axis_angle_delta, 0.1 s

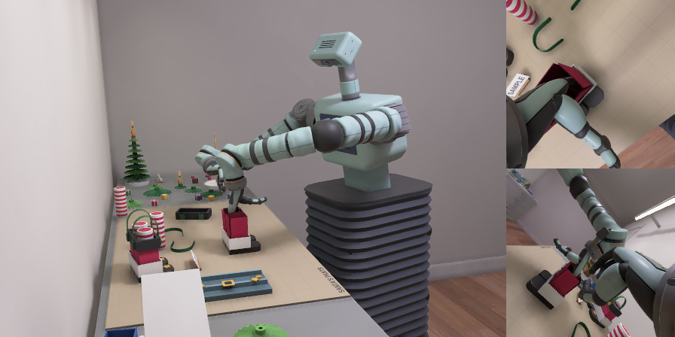R 552 -3 151, 15 62 -77, 12 76 64, 7, tips 14 26 91, 15 53 92, 5 37 62. L 515 112 78, -70 18 -69, -67 16 72, 81, tips 12 31 89, 18 -110 89, 3 -113 90. Base. Camera 1180 1436 539, -44 -87 -20, -89 46 -3

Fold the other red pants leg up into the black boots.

right position: 0.0 0.0 0.0; thumb: 0.0 0.0 0.0; index: 0.0 0.0 0.0; middle: 0.0 0.0 0.0
left position: -0.2 0.1 -0.5; rotation: 0.10 0.99 -0.05 0.8; thumb: 0.0 0.0 0.0; index: 0.0 0.0 0.1; middle: 0.0 -0.1 0.0
base: 0.0 0.0 0.0
